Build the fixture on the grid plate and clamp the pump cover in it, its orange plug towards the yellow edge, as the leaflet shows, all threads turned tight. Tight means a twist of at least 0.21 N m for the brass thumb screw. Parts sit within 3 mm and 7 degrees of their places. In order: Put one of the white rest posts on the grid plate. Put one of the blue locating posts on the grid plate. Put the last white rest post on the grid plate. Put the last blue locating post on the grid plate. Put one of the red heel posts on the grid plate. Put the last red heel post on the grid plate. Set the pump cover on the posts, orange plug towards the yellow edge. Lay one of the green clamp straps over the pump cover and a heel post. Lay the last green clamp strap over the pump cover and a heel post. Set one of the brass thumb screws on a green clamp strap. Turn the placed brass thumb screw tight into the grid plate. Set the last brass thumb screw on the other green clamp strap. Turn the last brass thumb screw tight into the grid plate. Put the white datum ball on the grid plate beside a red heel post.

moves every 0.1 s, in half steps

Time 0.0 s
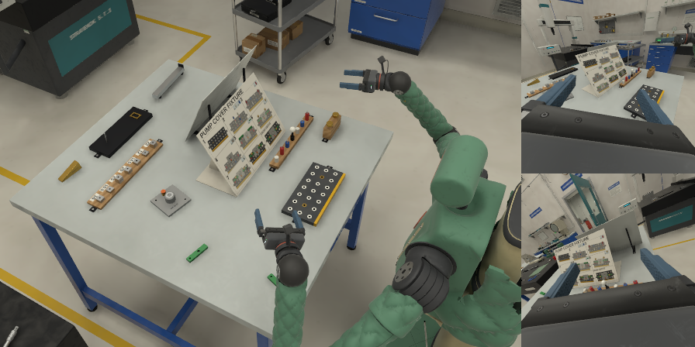C548 R566803653404507526527521594110e695896662 L497800486481507598594530516110e509910382

R501498498 L501498498
R501496498 L501496498
R502490497e497494500 L502490497e500496503
R502482497e497486500 L502484497e500490503
R502476497e498480499 L502478497e503482502
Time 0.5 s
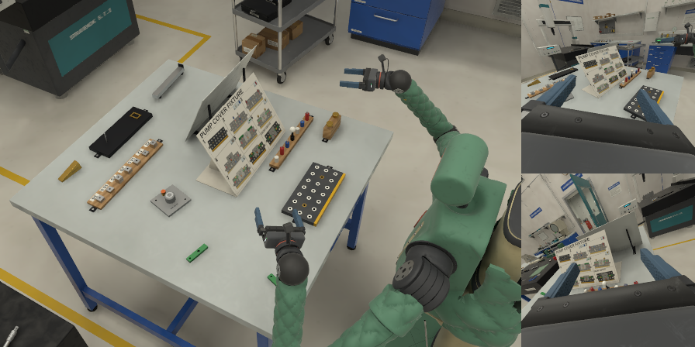C548 R566801653404507526527521594110e695894662 L497798486481507598594530516110e509909382

R501472498e498476499 L501474498e502478501
R501466498e497468500 L501466498e500470503
R501460498e499462502 L501458498e499464502
R502454497e498456503 L502454497e499458502
R504446498e496450505 L502448497e494452501
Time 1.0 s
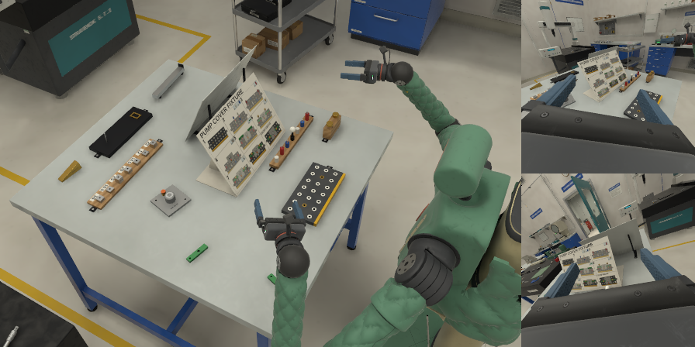C548 R566792653404507526527521594110e695885662 L497789486481507598594530516110e509899382

R501448498e496452505 L500450497e496454502
R501448498e496452505 L500450497e496454502
R501454498e496456502 L501456498e499460502
R502456497e497460500 L502458497e500462503
R502458497e498460499 L502458497e500462503
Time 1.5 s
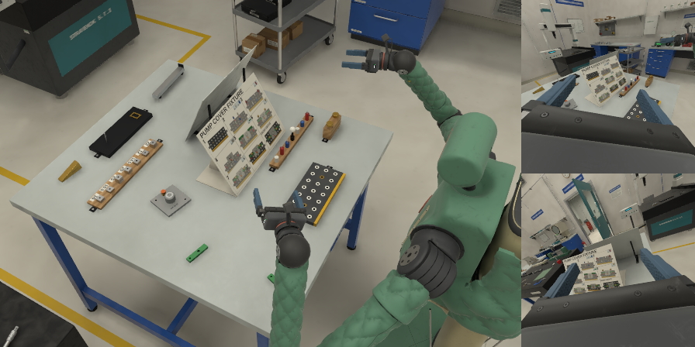C548 R566778653404507526527521594110e694872663 L497775486481507598594530516110e508887382

R502458497e498462499 L502458497e502464504
R501458498e498460499 L501458498e502462504
R501456498e497458500 L501456498e500462503
R501452498e496456502 L501454498e499458502
R502456497e497460500 L502458497e502462501
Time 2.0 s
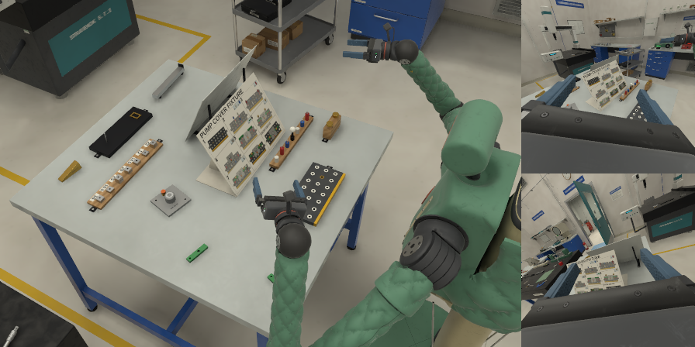C548 R566767653404507526527521594110e694861663 L497764486481507598594530516110e508875382

R504454498e499458502 L502454497e500460503
R504454498e497458500 L502456497e500460503
R501456498e497458500 L501456498e500462503
R501458498e497460500 L501458498e502464504
R502454497e497456500 L502454497e500460503
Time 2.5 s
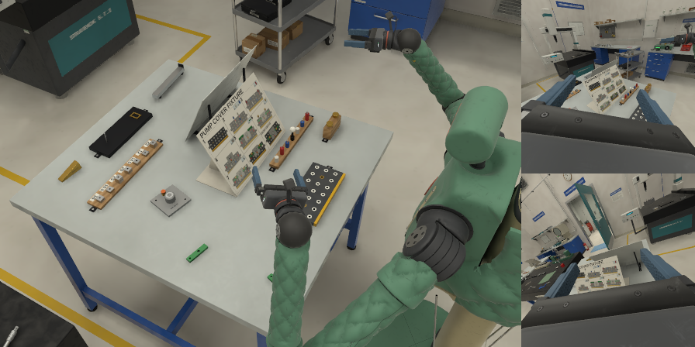C548 R566756653404507526527521594110e694850663 L497752486481507598594530516110e508864382

R502454497e497458500 L502456497e502460501
R502452497e496454502 L502452497e499458502
R502454497e496458502 L502456497e500460503
R502456497e497460500 L501458498e500464503
R501454498e497456500 L501456498e500460503
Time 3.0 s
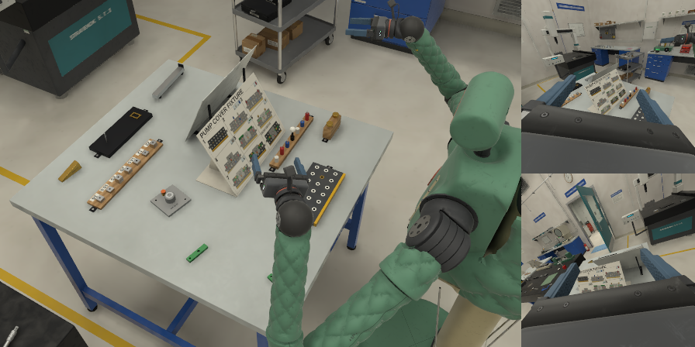C548 R566745653404507526527521594110e694838663 L497742486481507598594530516110e508852382

R501452498e499454502 L502452497e499458502
R502456497e497458500 L502456497e500460503
R502456497e497460500 L502456497e500462503
R502454497e496456502 L501454496e499460504
R502452497e496454502 L500454497e498458503
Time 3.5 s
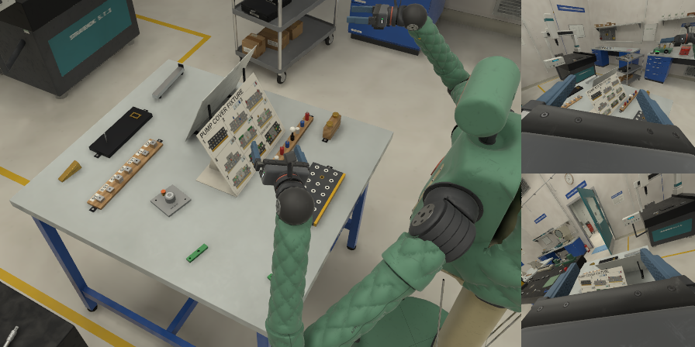C548 R566732653404507526527521594110e694826663 L497729486481507598594530516110e508840382

R502458497e497462500 L501460498e500464503
R501458498e497460500 L502458497e500464503
R503458500e497460500 L502458497e502464504
R504454498e497458500 L502456497e500460503
R502454497e496456502 L502456497e500460503
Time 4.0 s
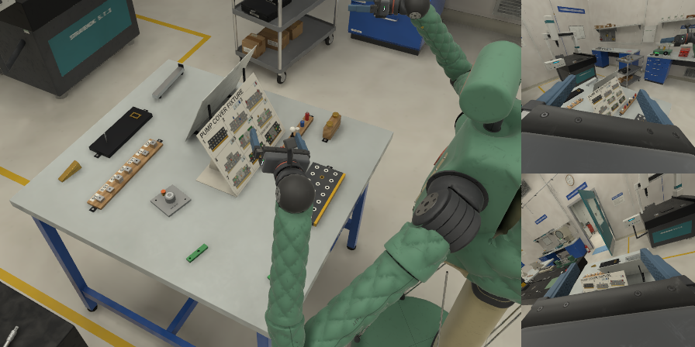C548 R566721653404507526527521594110e695815663 L497718486481507598594530516110e508830382

R502456497e496458502 L502456497e500460503
R502456497e496458502 L502456497e500460503
R502456497e497458500 L502456497e500462503
R502454497e496456502 L502456497e499460504
R502456497e496458502 L502456497e499462504
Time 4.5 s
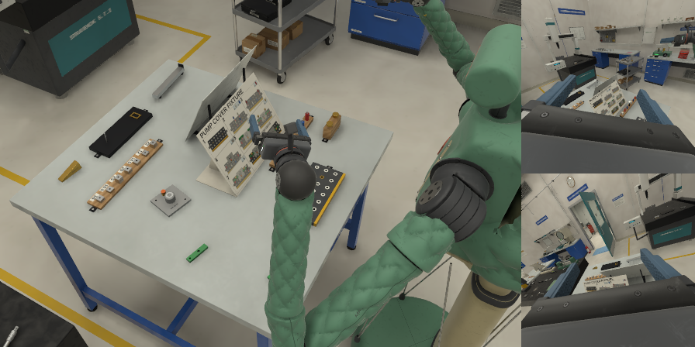C548 R566710653404507526527521594110e695804663 L497707486481507598594530516110e508818382

R502462497e498464499 L502462497e502466504
R501468498e498470496 L501468498e508474503
R501474498e498476496 L501474498e509480505
R502480497e497484498 L501480496e504486505
R502486497 L501486496e499492504
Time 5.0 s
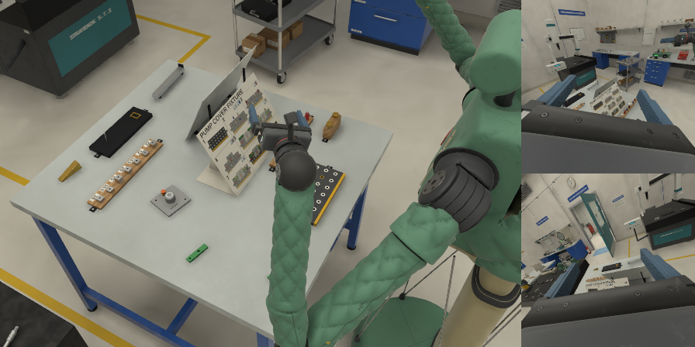C548 R566703653404507526527521594110e695797661 L497700486481507598594530516110e509811382

Le498498503
hold
hold
hold
hold
B499503503
